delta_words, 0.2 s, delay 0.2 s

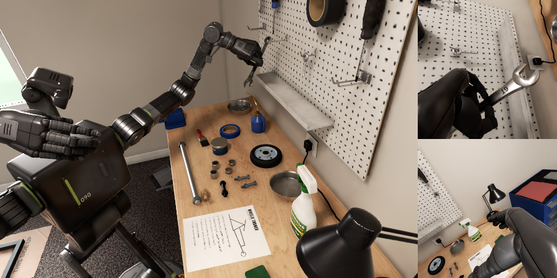R -303 258 467, 54 56 63, 76 -1 -65, 96, tips 15 -12 123, 21 106 124, 4 106 125, -13 107 122, -28 104 102. L 152 390 1070, 56 75 34, -61 10 78, 6, tips 18 -32 107, 18 -61 109, 7 -44 66, -10 -42 59, -21 -41 53. Camera 821, -7 56 82, 99 13 0

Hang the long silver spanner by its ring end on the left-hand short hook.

R right 0 tipaway 0 L right 11 down 18 away 10 tipaway 5 cw 3 tipright 6 close 6t499498498i501506497m500500500r500500500l501500500
